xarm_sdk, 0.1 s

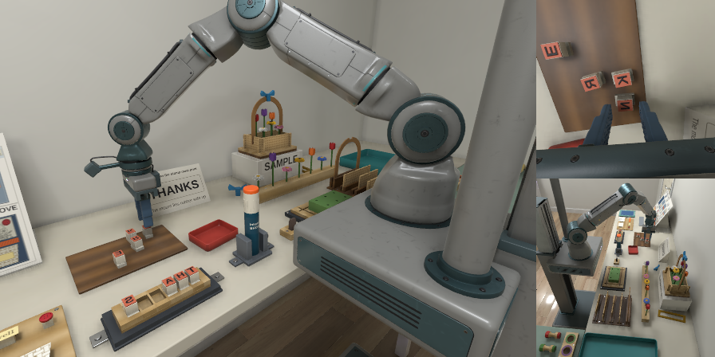R 526 364 55, 1 0 -100, 100 -6 1, 35. Base. Camera -141 550 385, 71 -62 -34, -66 -75 0
arm.set_servo_cartesian([526.2, 364.4, 54.7, 179.5, 0.1, 86.8])
arm.set_gripper_position(272)
base.move(0.0, 0.0, 0.0)

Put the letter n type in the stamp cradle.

arm.set_servo_cartesian([526.2, 363.9, 52.5, 179.4, 0.2, 86.5])
base.move(0.1, 0.0, 0.0)
